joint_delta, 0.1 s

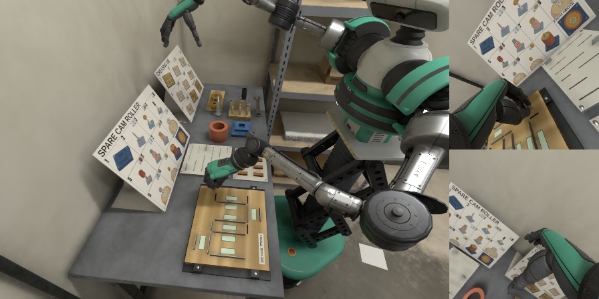R joints 106 24 -77 55 -107 82 -150, 655 -159 432, -3 1 -100, 100 0 -3, 96, tips 15 -12 123, 21 106 124, 4 106 125, -13 107 122, -28 104 102. L joints 54 50 -73 106 24 -63 59, 525 178 75, 11 10 -99, -99 8 -10, 0, tips 15 -41 124, 23 -53 125, 5 -52 125, -10 -42 56, -22 -42 51. Torso joints 364. Base. Camera 506 624 657, -1 -73 -68, -100 -1 3

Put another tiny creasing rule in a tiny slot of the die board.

R500500500499500500499500 L487506496489491517499501t502484494i499507497m500508496r500501501l501500500 B500500500
